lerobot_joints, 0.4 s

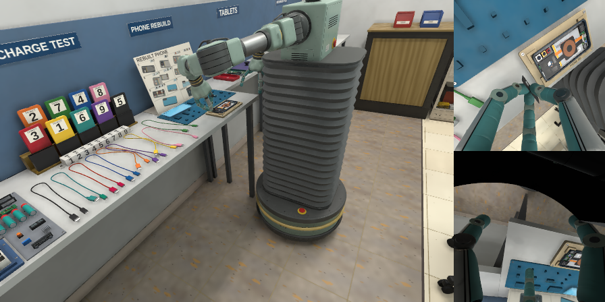R joints 68 9 -86 133 -164 136 173, 294 12 867, 11 3 -99, 25 97 6, 140, tips 0 -78 146, 68 39 146, -67 39 146. L joints 75 79 -91 115 -101 78 -83, 367 345 859, -3 -37 -93, -1 -93 37, 0, tips 0 9 146, 7 -4 146, -6 -4 147. Torso joints 349. Base. Camera -328 1200 1310, 49 -68 -54, -84 -54 -8
{"right_j1.pos": 67.9, "right_j2.pos": 9.1, "right_j3.pos": -85.6, "right_j4.pos": 133.2, "right_j5.pos": -163.7, "right_j6.pos": 136.0, "right_j7.pos": 173.1, "right_grip.pos": 99, "right_thumb_x.pos": 0.0, "right_thumb_y.pos": -78.0, "right_thumb_z.pos": 146.4, "right_index_x.pos": 67.7, "right_index_y.pos": 39.4, "right_index_z.pos": 146.4, "right_middle_x.pos": -67.5, "right_middle_y.pos": 39.2, "right_middle_z.pos": 146.4, "left_j1.pos": 75.3, "left_j2.pos": 78.9, "left_j3.pos": -91.1, "left_j4.pos": 114.6, "left_j5.pos": -101.2, "left_j6.pos": 78.2, "left_j7.pos": -82.9, "left_grip.pos": 0, "left_thumb_x.pos": 0.0, "left_thumb_y.pos": 9.3, "left_thumb_z.pos": 146.5, "left_index_x.pos": 6.8, "left_index_y.pos": -4.2, "left_index_z.pos": 146.4, "left_middle_x.pos": -6.0, "left_middle_y.pos": -3.8, "left_middle_z.pos": 146.5, "t1.pos": 348.7, "forward.pos": 0.0, "left.pos": 0.0, "turn_left.pos": 0.0}

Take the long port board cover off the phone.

{"right_j1.pos": 67.9, "right_j2.pos": 9.1, "right_j3.pos": -85.6, "right_j4.pos": 133.2, "right_j5.pos": -163.7, "right_j6.pos": 136.0, "right_j7.pos": 173.0, "right_grip.pos": 99, "right_thumb_x.pos": 0.0, "right_thumb_y.pos": -78.2, "right_thumb_z.pos": 146.1, "right_index_x.pos": 67.2, "right_index_y.pos": 39.5, "right_index_z.pos": 146.3, "right_middle_x.pos": -67.2, "right_middle_y.pos": 39.4, "right_middle_z.pos": 146.2, "left_j1.pos": 70.0, "left_j2.pos": 79.6, "left_j3.pos": -92.1, "left_j4.pos": 106.3, "left_j5.pos": -94.3, "left_j6.pos": 72.9, "left_j7.pos": -94.1, "left_grip.pos": 0, "left_thumb_x.pos": 0.0, "left_thumb_y.pos": 5.0, "left_thumb_z.pos": 144.4, "left_index_x.pos": 1.4, "left_index_y.pos": -1.3, "left_index_z.pos": 143.6, "left_middle_x.pos": -0.1, "left_middle_y.pos": 0.1, "left_middle_z.pos": 142.8, "t1.pos": 348.7, "forward.pos": 0.0, "left.pos": 0.0, "turn_left.pos": 0.0}
